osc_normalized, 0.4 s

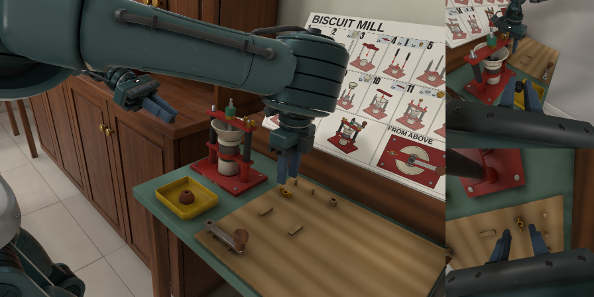R 527 -293 65, -1 -2 -100, 100 -6 -1, 34. L 386 -39 179, 28 -86 -42, -95 -32 1, 17. Base. Camera -46 -604 466, 66 59 -47, 68 -73 3

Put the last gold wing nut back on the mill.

[-0.002, -0.001, -0.047, 0.000, 0.000, 0.000, 0.38, 0.000, 0.000, 0.000, 0.000, 0.000, 0.000, 1.00, 0.000, 0.000, 0.000]
